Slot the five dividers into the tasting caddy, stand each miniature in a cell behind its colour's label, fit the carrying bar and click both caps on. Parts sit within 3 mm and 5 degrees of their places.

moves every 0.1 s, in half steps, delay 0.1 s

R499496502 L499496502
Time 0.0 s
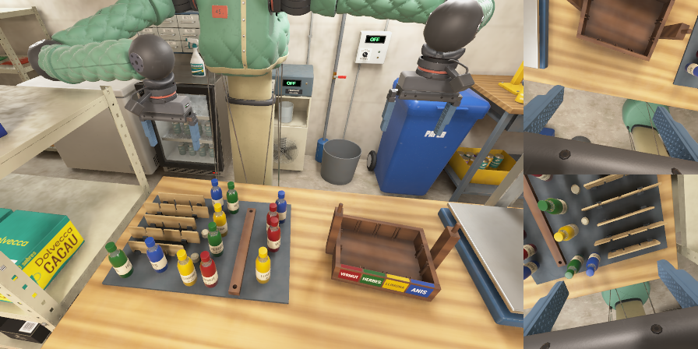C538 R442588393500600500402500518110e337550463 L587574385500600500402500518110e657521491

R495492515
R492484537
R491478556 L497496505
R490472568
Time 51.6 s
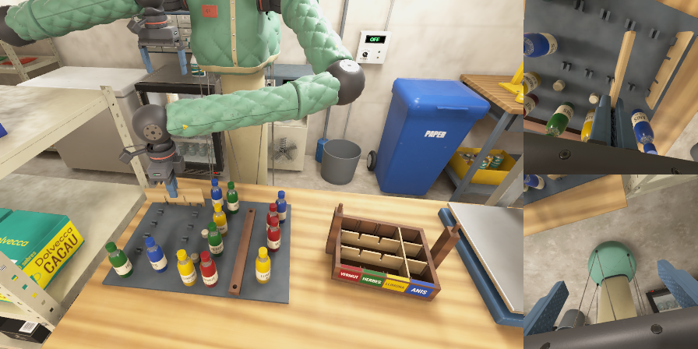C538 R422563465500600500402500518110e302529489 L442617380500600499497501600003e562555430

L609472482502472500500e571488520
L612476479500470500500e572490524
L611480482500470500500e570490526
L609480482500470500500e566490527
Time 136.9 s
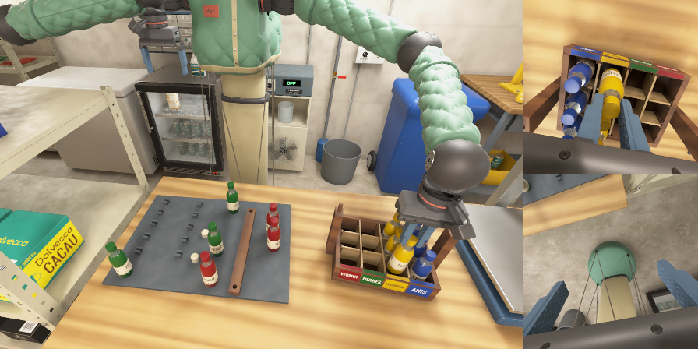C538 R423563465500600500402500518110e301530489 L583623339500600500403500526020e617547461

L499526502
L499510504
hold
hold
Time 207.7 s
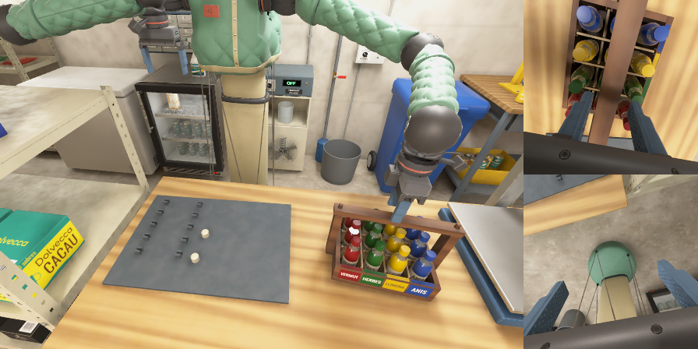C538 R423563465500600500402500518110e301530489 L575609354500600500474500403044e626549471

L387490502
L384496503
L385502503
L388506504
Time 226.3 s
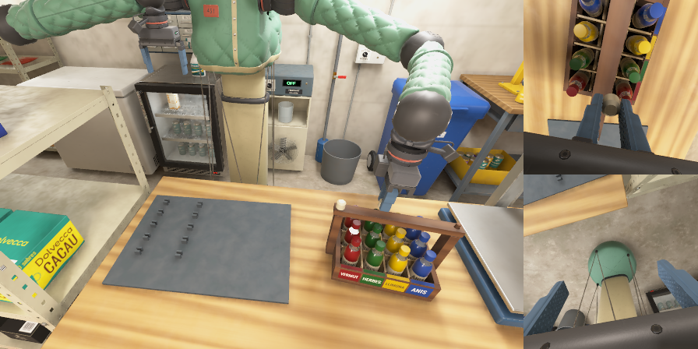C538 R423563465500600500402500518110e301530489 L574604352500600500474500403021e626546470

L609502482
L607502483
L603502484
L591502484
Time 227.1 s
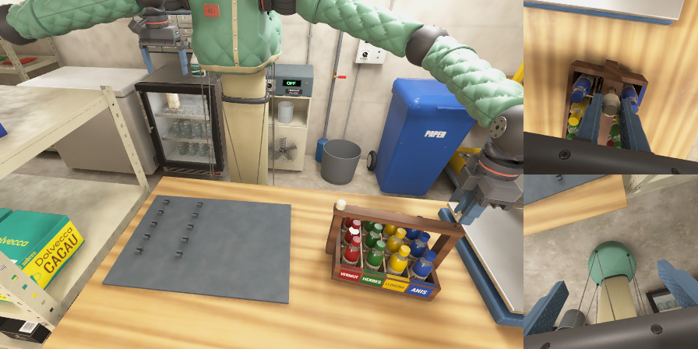C538 R423563465500600500402500518110e301530489 L610606345500600500474500403021e629543472

L497496503
hold
hold
hold
L497494503
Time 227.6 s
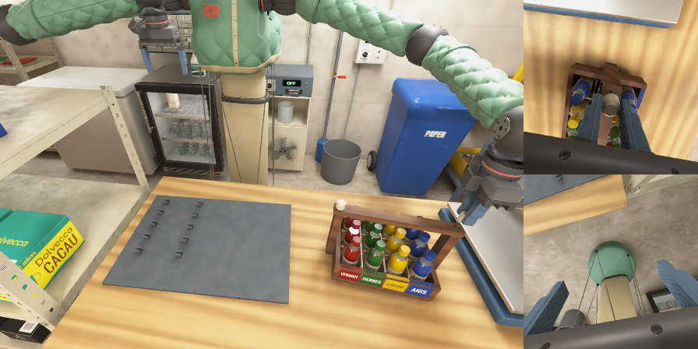C538 R423563465500600500402500518110e301530489 L611606345500600500474500403021e629543472

L493494504
hold
hold
hold
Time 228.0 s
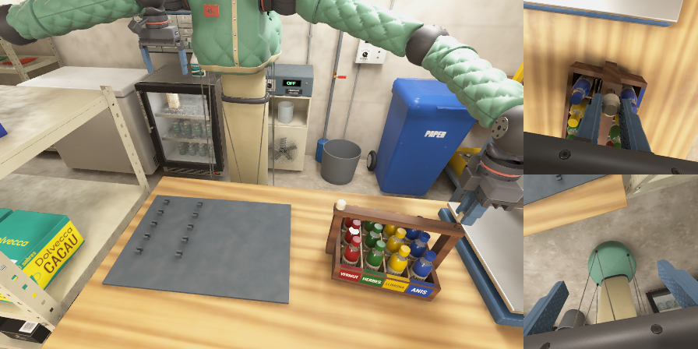C538 R423563465500600500402500518110e301530489 L610606345500600500474500403021e629543472

L501508504
L501518504
L501520504
L499514504
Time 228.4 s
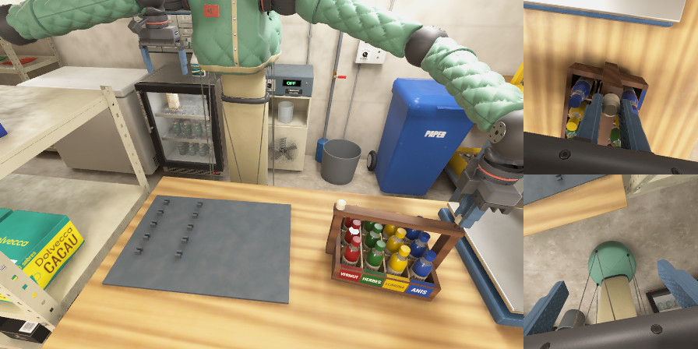C538 R423563465500600500402500518110e301530489 L611609345500600500474500403021e628544472

L499504504
hold
hold
hold
L499496502
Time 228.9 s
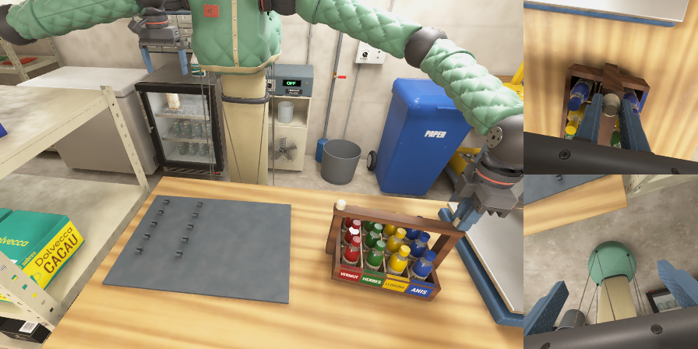C538 R423563465500600500402500518110e301530489 L611611345500600500474500403021e628545472

hold
L499498502
L499504502
L499510502
L499512504
L499516504
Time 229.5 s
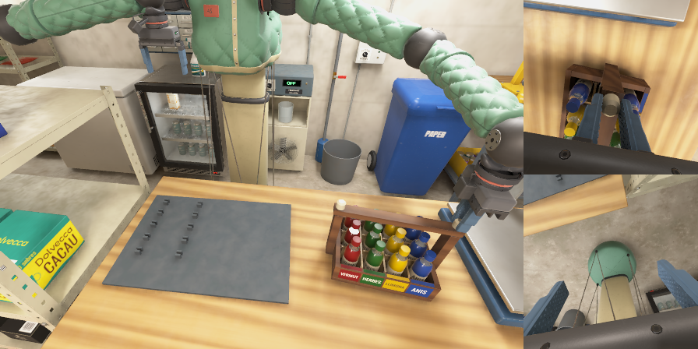C538 R423563465500600500402500518110e301530489 L611612345500600500474500403021e628546472

L499522504
L499524504
hold
hold
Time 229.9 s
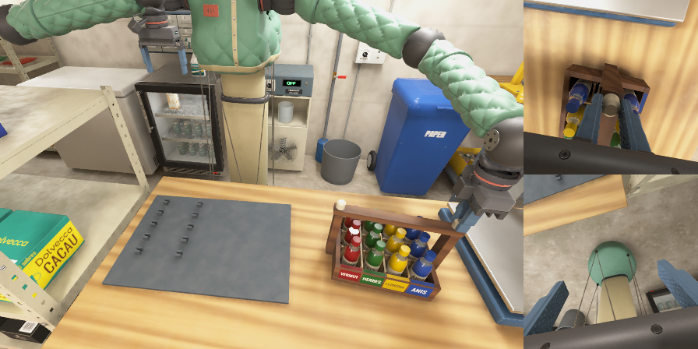C538 R422562466500600500402500518110e302530489 L611612345500600499474499403021e627546471

L499508502
L499494502
L499490502
hold
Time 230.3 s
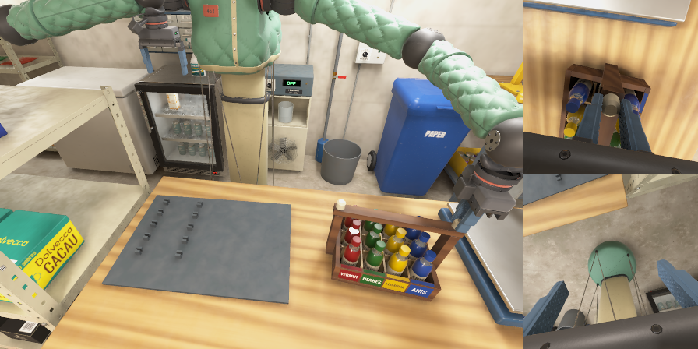C538 R423563465500600500402500518110e302530489 L611612345500600500474500403021e627546471

hold
hold
L499490504500500500523
hold
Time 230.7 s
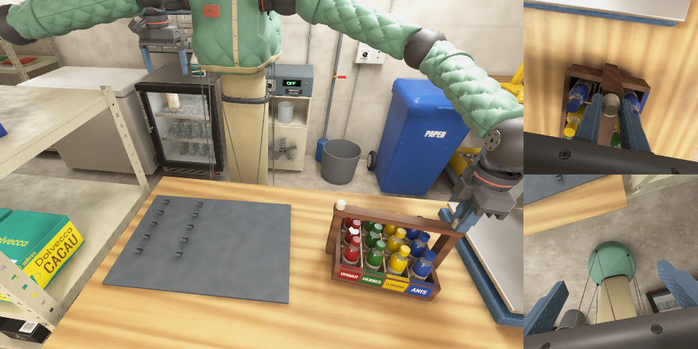C538 R423563465500600500402500518110e301530489 L611612345500600500474500403021e628546472

hold
hold
L499494502
L499480502
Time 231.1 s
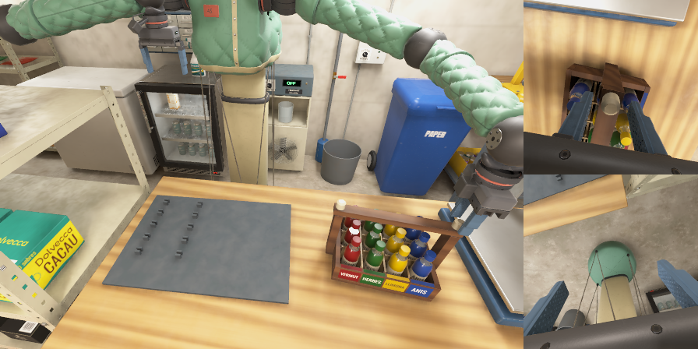C538 R423562465500600500402500518110e301530489 L611612346500600500474500403044e628546472

L499458502
L499424502
L497400503e494472483
L497394505e493468481
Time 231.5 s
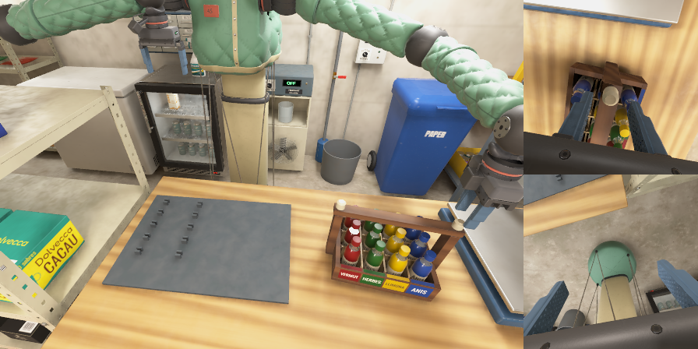C538 R423563465500600500402500518110e301530489 L611600345500600500474500403044e630541472

L499404504
L499428502
L499456502
L499480502
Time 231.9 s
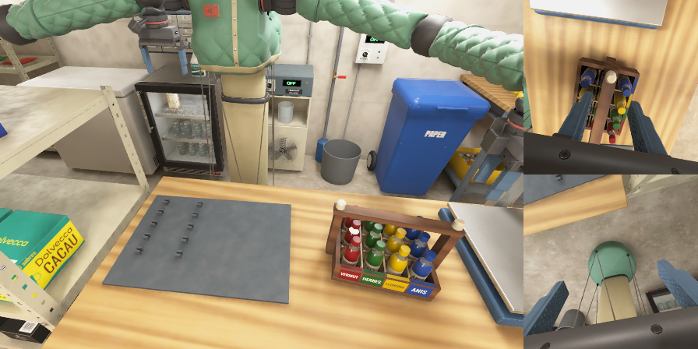C538 R423562465500600500402500518110e301530489 L611583346500600500474500403044e630536471

L499492502
hold
hold
hold
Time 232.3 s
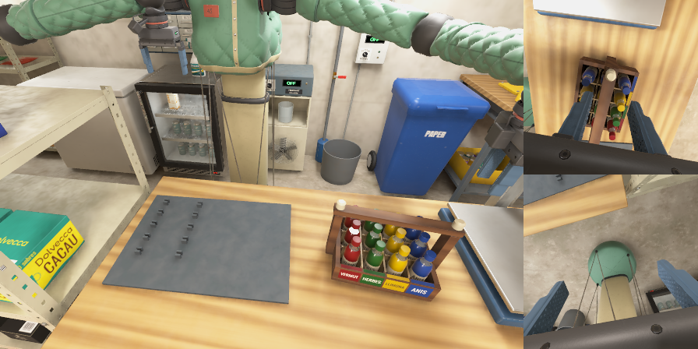C538 R423563465500600500402500518110e301530489 L611582345500600500474500403044e630536471

hold
hold
L499496504
hold
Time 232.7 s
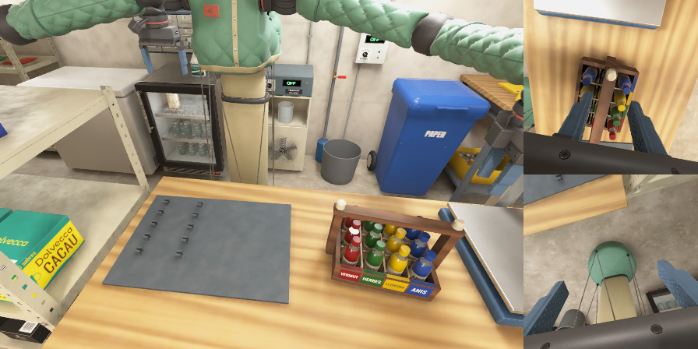C538 R423563465500600500402500518110e301530489 L611582346500600500474500403044e630536472

hold
hold
hold
hold
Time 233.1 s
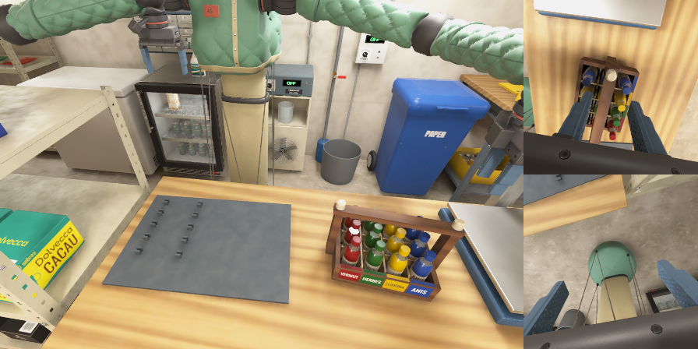C538 R423563465500600500402500518110e301530489 L611582346500600500474500403044e631536472

hold
hold
hold
hold
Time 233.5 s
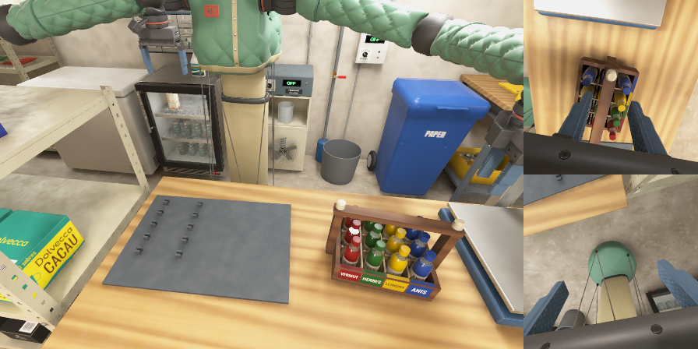C538 R423563465500600500402500518110e301530489 L611582346500600500474500403044e631536472

done
